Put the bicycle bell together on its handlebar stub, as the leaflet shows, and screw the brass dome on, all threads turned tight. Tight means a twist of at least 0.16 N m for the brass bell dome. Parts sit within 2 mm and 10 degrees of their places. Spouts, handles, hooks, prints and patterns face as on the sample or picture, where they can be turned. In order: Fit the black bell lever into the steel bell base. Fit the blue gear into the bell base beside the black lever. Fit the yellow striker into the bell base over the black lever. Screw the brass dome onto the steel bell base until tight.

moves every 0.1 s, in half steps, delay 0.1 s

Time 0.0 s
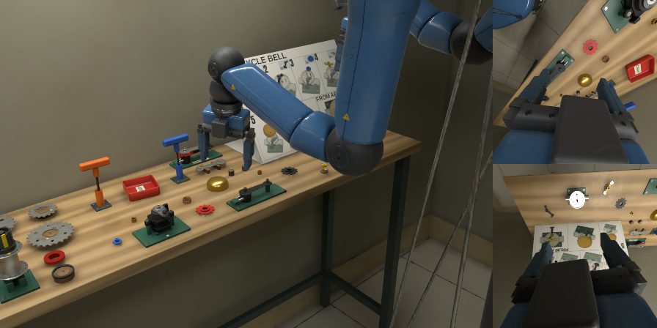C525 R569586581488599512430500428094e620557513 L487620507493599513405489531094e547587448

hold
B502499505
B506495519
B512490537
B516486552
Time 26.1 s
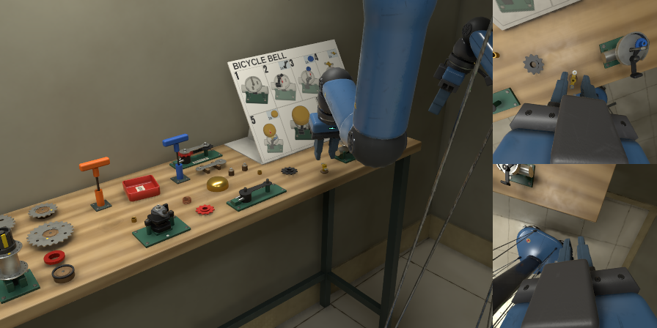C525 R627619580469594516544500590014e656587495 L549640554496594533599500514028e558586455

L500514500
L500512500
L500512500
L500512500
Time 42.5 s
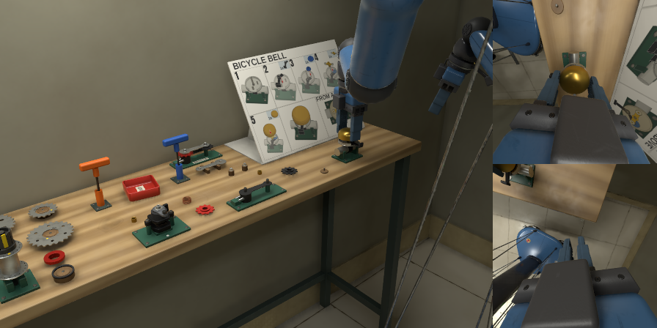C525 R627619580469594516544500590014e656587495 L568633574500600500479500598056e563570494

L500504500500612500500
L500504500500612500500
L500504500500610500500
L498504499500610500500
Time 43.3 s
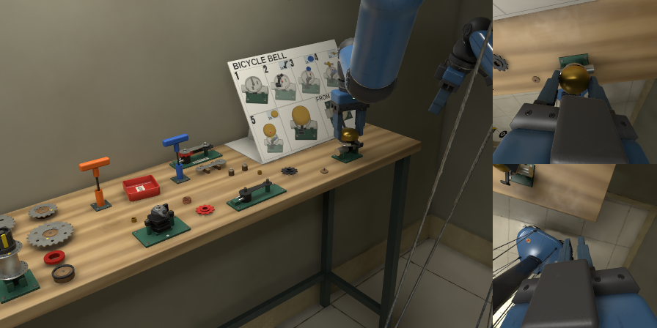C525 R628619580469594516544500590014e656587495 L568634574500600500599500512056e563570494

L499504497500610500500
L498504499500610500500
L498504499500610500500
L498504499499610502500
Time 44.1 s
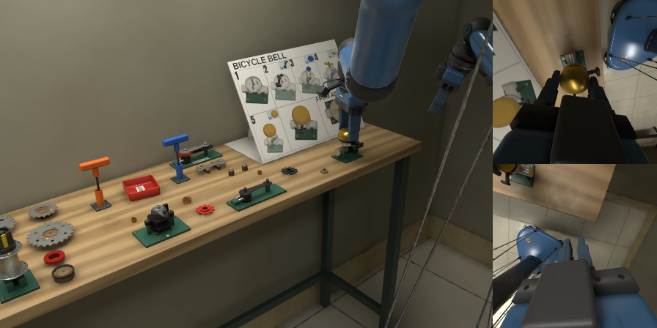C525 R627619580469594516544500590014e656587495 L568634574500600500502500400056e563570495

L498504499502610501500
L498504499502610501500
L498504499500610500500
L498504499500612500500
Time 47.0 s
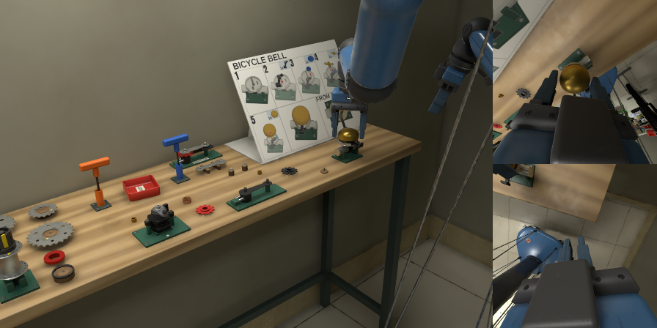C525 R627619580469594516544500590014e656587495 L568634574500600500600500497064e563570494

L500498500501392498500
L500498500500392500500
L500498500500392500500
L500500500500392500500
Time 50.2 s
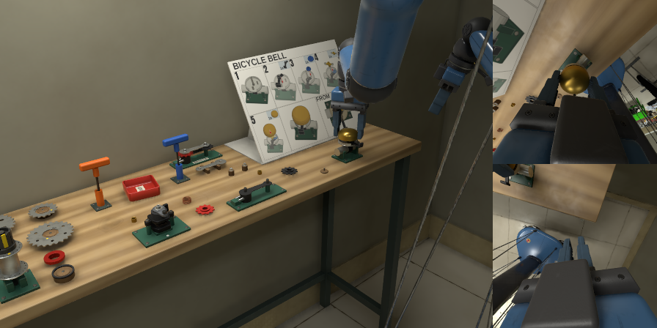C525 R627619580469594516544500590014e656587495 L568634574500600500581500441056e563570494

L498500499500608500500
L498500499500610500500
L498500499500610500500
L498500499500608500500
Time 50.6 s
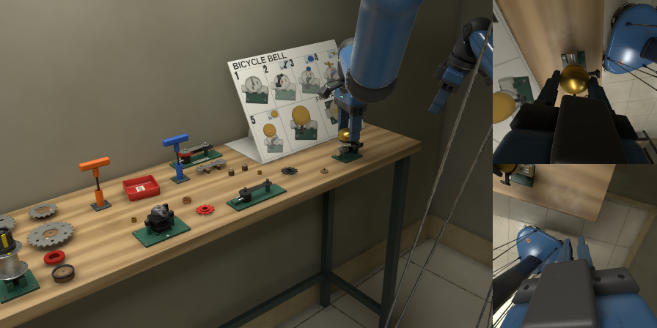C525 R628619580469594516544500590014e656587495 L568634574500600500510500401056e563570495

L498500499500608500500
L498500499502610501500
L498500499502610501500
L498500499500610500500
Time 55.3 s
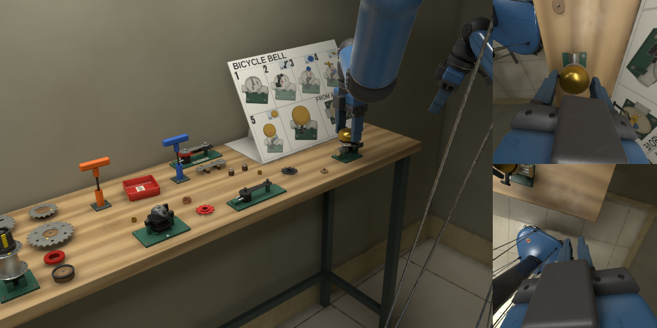C525 R627619580469594516544500590014e656587495 L568634574500600500457500590057e563570494

L500498500
L500498500500508500495
L500498500500546500500
L500498500502588501500
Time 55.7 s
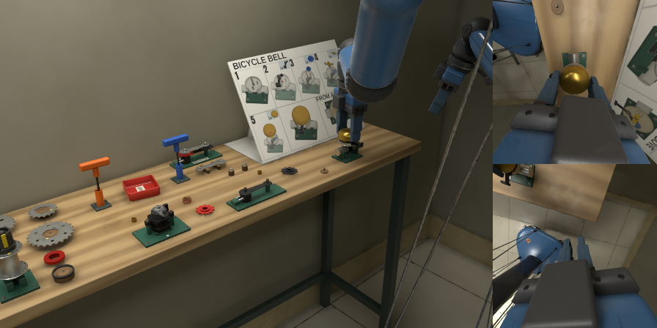C525 R627619580469594516544500590014e656587495 L568634574500600500471500596056e563570494

L500498500500606500500
L500498500500608500500
L500498500501610498500
L501498498500610500500
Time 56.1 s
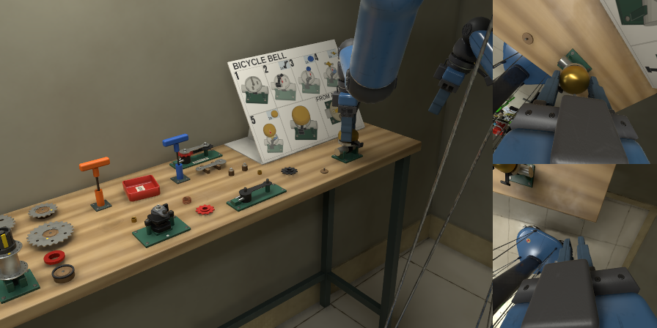C525 R627619580469594516544500590014e656587495 L568634574500600500551500586056e563570494

L501500498500608500500
L501500498500608500500
L499500497500610500500
L499500497500610500500
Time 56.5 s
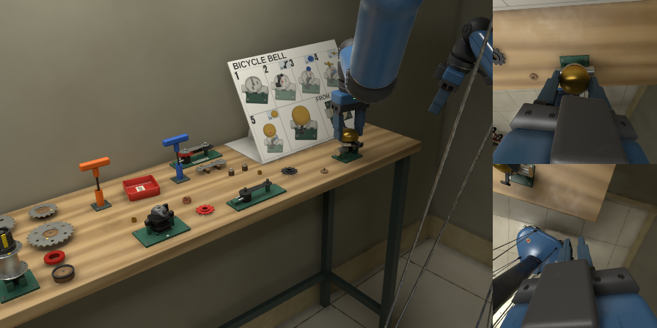C525 R627619580469594516544500590014e656587495 L568634574500600500598500521056e563570494

L499500497500610500500
L499500497500610500500
L499500497500608500500
L499500497500608500500
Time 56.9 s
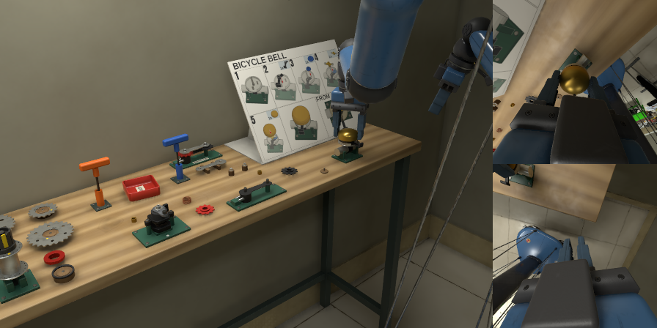C525 R627619580469594516544500590014e656587495 L568634574500600500581500441056e563570494

L498500499500610500500
L498500499500610500500
L498500499500608500500
L498500499499608502500
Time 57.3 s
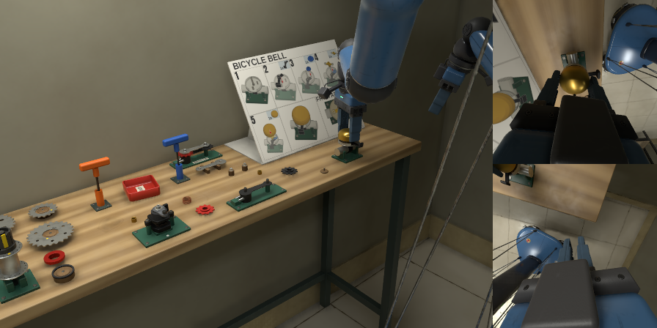C525 R628619580469594516544500590014e656587495 L568634574501600500511500401056e563570494

L498500499500610500500
L498500499500610500500
L498500499500608500500
L498500499502610501500
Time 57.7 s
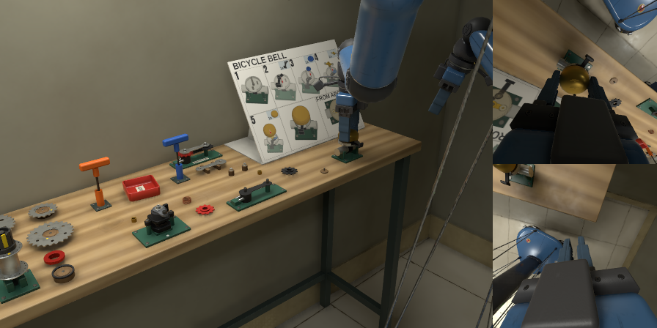C525 R627619580469594516544500590014e656587495 L568634574500600500434500425056e563570495

L498500499502610501500
L498500499500602500510
L498498499500560500508
hold
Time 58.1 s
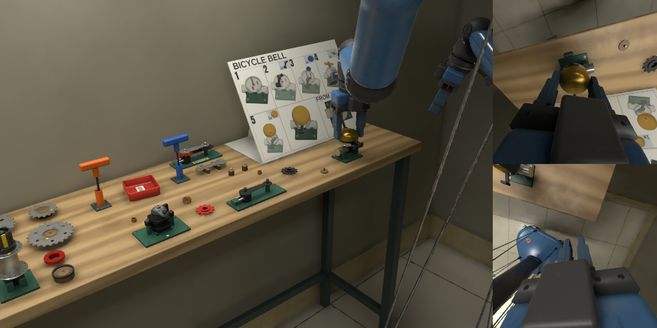C525 R627619580469594516544500590014e656587495 L568634574500600500401500483056e563570494

hold
hold
L500498500
hold
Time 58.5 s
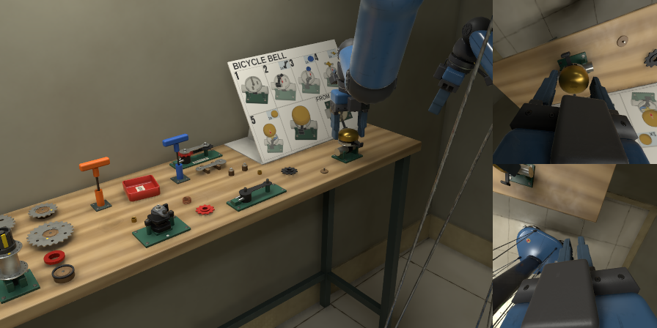C525 R627619580469594516544499590014e656587495 L568634574500600500401500484064e563570494

hold
hold
L500500500500454500500
L500500500500408500500
L500500500500392500500
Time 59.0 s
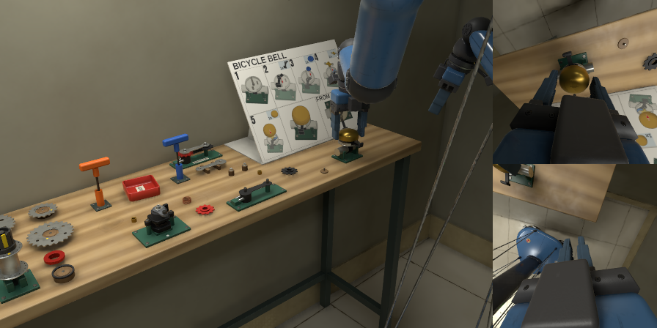C525 R627619580469594516544500590014e656587495 L568634574500600500408500460064e563570494

L500498500500392500500
L500498500500392500500
L500500500500392500500
L501500498500392500500
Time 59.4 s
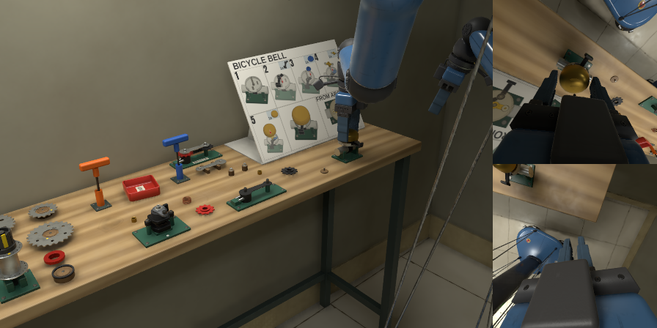C525 R627619580469594516544500590014e656587495 L568634574500600500467500406064e563570494

L501500498500390500500
L500500500500390500500
L500500500500392500500
L500498500500392500500
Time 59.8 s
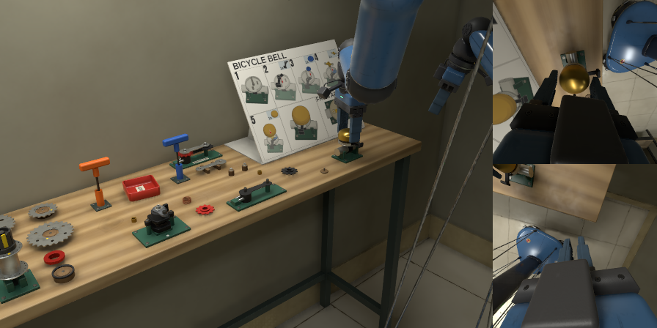C525 R627619580469594516544500590014e656587495 L568634574500600500548500412064e563570494

L500498500500392500500
L500500500500392500500
L500500500500392500500
L500498500501390498500
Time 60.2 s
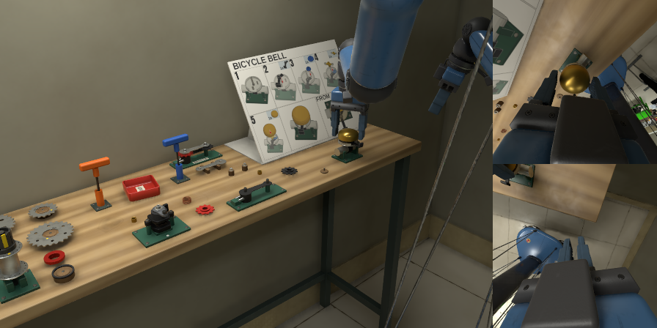C525 R627619580469594516544500590014e656587495 L568634574500600500597500475064e563570494

L500498500501390498500
L499500497498392499500
L500500500498392499500
L500500500500392500500
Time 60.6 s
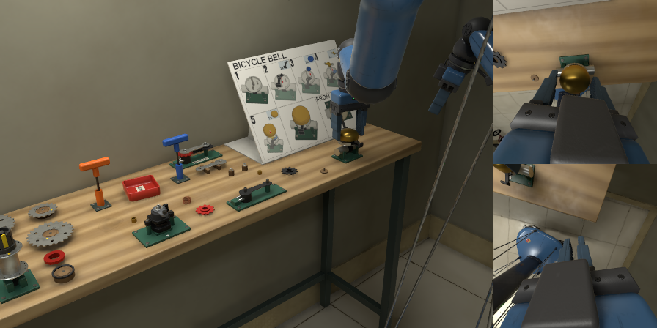C525 R627619580469594516544500590014e656587495 L568634574500600500583500555064e563570494

L500500500500392500500
L501500498500390500500
L500498500500390500500
L500498500500392500500
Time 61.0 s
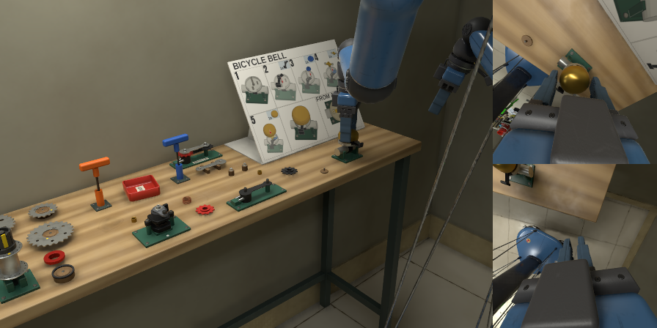C525 R627619580469594516544500590014e656587495 L568634574500600500515500599064e563570494

L500500500500400500500
L500500500500438500500
L500500500500478500500
hold
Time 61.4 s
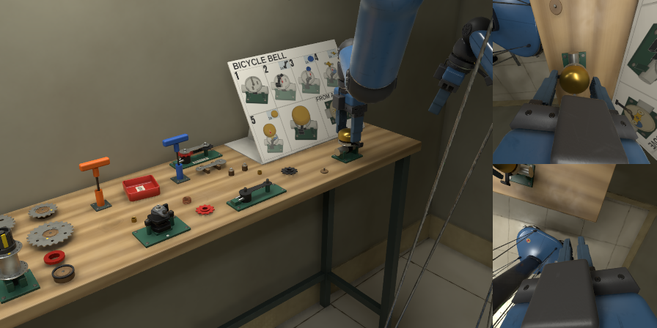C525 R627619580469594516544500590014e656587495 L568634574500600500458500591064e563570494

L501500498500500500489
hold
hold
L500498500
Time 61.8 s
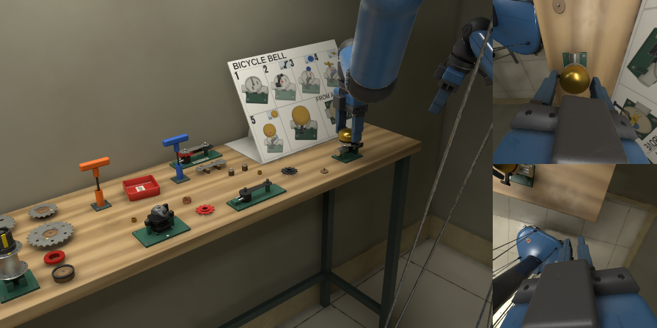C525 R627619580469594516544500590014e656587495 L568634574500600500458500591056e563570494

hold
L498498499500500500496
L498498499500508500500
L500498500500546500500
L500498500500588500500
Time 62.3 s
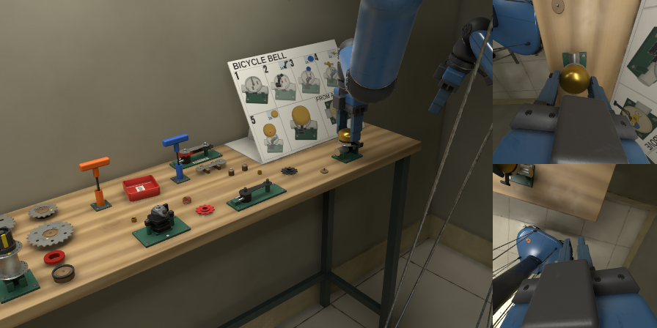C525 R627619580469594516544500590014e656587495 L568634574500600500464500593056e563570494

L500498500500606500500
L500498500500608500500
L500498500500610500500
L498498499500610500500
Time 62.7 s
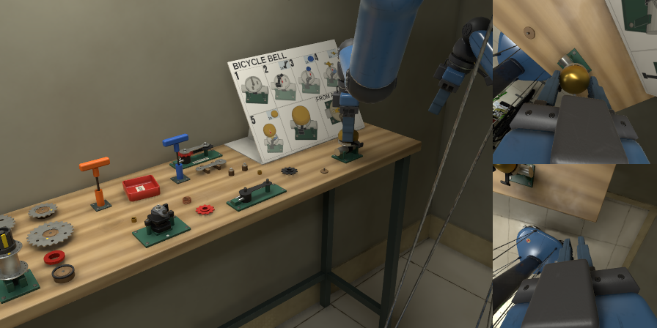C525 R627619580469594516544500590014e656587495 L568634574500600500541500591056e563570494

L498498499500610500500
L498498499500610500500
L498498499500608500500
L498500499500608500500
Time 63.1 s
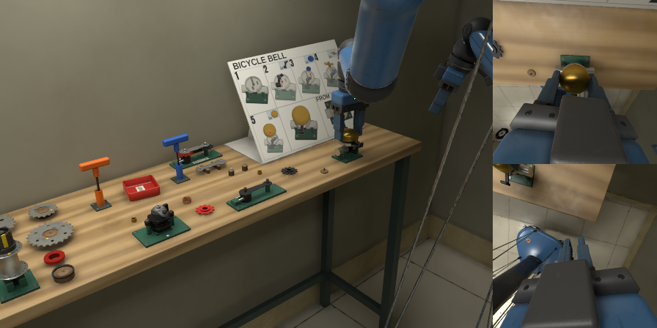C525 R628619580469594516544500590014e656587495 L568634574500600500595500530056e563570495

L498500499500610500500
L498500499500610500500
L498500499500608500500
L498500499500608500500
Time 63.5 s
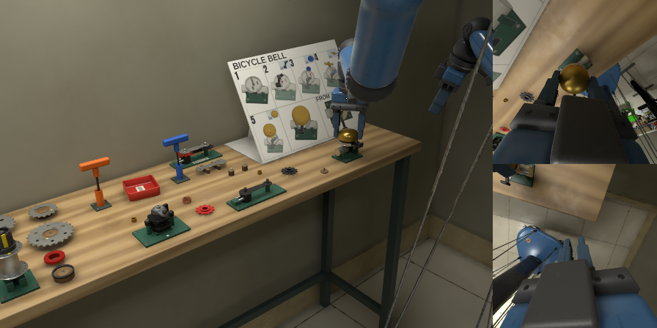C525 R628619580469594516544500590014e656587495 L568634574500600500586500450056e563570495

L498500499500610500500
L498500499500610500500
L498500499500610500500
L498500499500610500500
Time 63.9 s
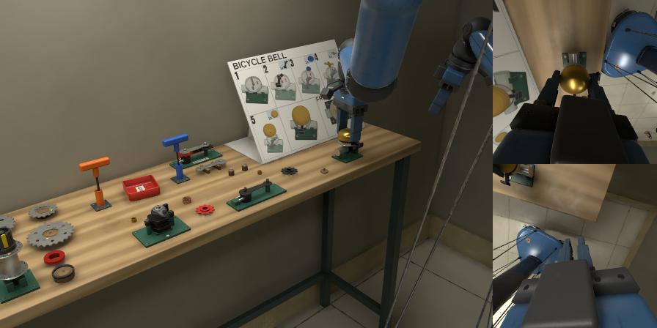C525 R627619580469594516544500590014e656587495 L568634574500600500521500402056e563570495

L498500499500610500500
L498500499500608500500
L498500499500608500500
L498500499500610500500
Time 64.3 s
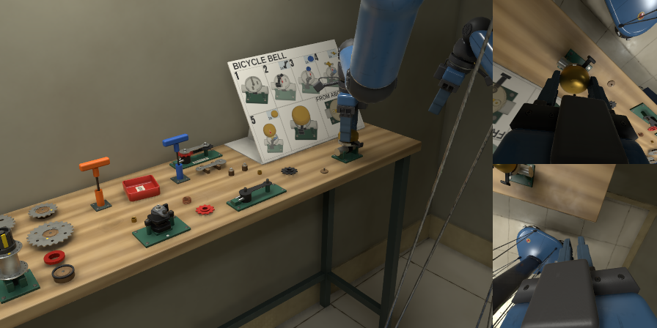C525 R627619580469594516544500590014e656587495 L568634574500600500442500419056e563570494

L498500499500610500500
L498500499500600500510
L498498499500560500508
hold
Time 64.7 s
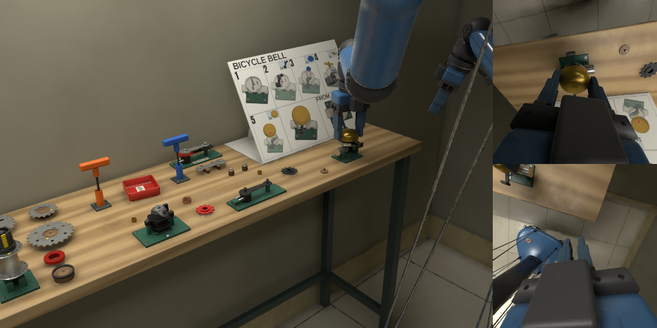C525 R627619580469594516544500590014e656587495 L568634574500600500402500481056e563570494

hold
hold
hold
hold
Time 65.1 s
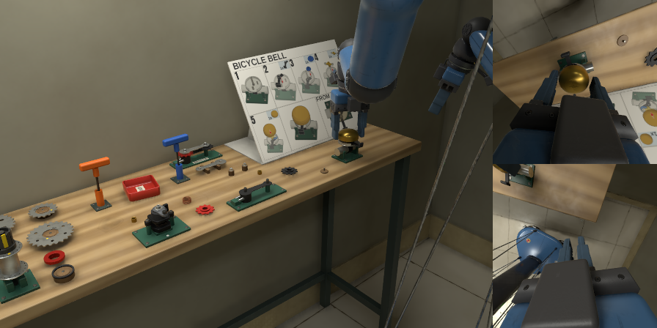C525 R627619580469594516544500590014e656587495 L568634574500600500401500484064e563570494

hold
hold
L500498500500454500500
L500498500500408500500
L500500500500392500500
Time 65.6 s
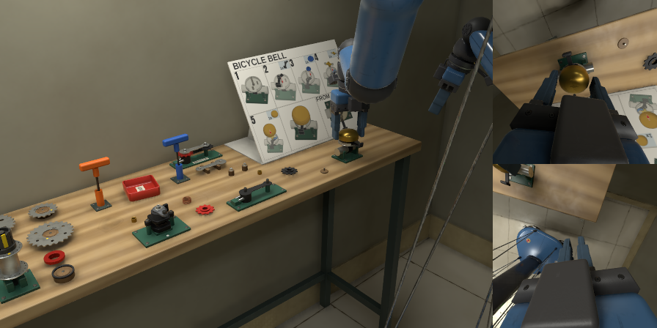C525 R627619580469594516544500590014e656587495 L568634574500600500408500461064e563570494

L500500500500390500500
L500500500500390500500
L500500500500390500500
L501500498500392500500
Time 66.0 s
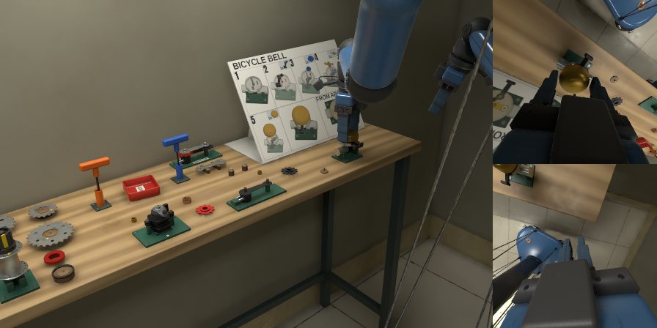C525 R627619580469594516544500590014e656587495 L568634574500600500467500406064e563570494

L501498498500392500500
L500498500500390500500
L500500500500390500500
L500500500500392500500
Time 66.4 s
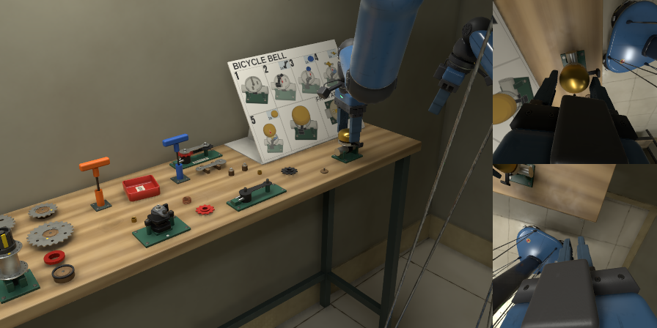C525 R627619580469594516544500590014e656587495 L568634574500600500548500412064e563570494

L500500500500392500500
L500498500500390500500
L500498500500390500500
L500500500500392500500
